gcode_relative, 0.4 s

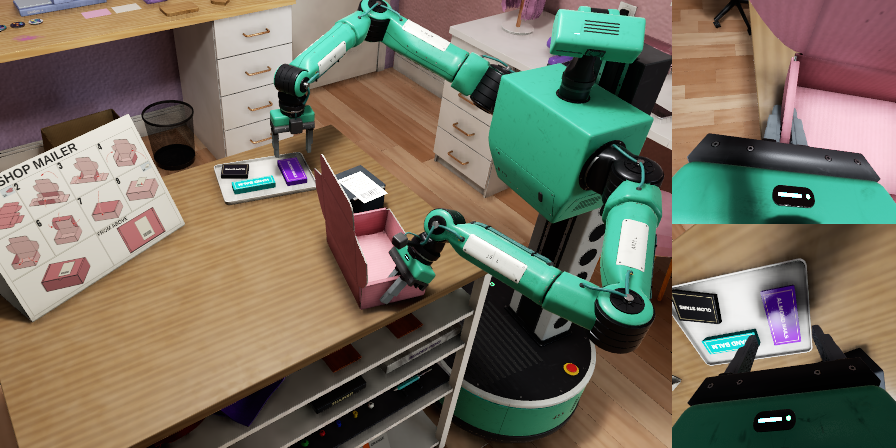R 634 -373 947, 0 0 -100, -99 12 0, 80. L 639 160 887, 59 -6 -81, -13 -99 -2, 10. Base. Camera 1169 931 1864, -35 -68 -64, -90 44 3

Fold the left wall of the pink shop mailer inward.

T2 G91 G1 X0.4 Y0.0 Z-0.2 A0.6 B-0.3 C-0.3 S20.0
